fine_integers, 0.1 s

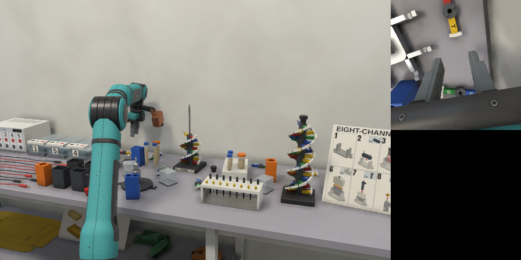R 747 512 123, 2 19 -98, 94 32 8, 35. Base. Camera -493 -777 590, 78 57 -25, 58 -81 -1
74667,51172,12274,-17537,-24762,-2499,3479,0,0,0

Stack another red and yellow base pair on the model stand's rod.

73991,54645,7962,-17173,-24820,-1656,3479,10,9,1
